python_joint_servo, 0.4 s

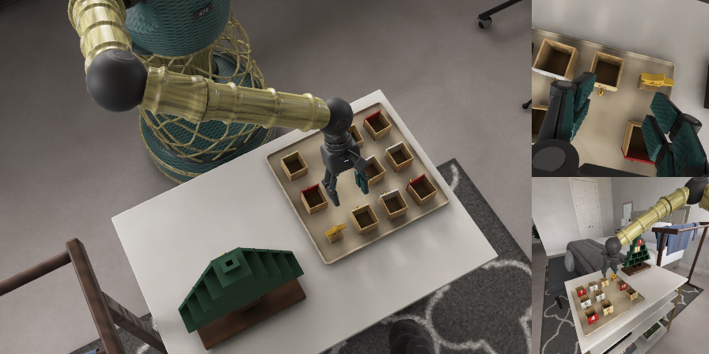R joints 122 18 49 100 -91 -57 94, 832 -23 135, 42 -12 -90, -26 -97 0, 66. Torso joints 536. Base. Camera 1206 -472 1491, -36 21 -91, 62 78 -6
arm.servo_j([2.123, 0.307, 0.849, 1.738, -1.589, -0.992, 1.640])
arm.gripper.move(0.066)
torso.move(0.536)
base.move(0.000, 0.000, 0.000)

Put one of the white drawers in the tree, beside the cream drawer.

arm.servo_j([2.042, 0.157, 0.882, 1.591, -1.569, -1.004, 1.678])
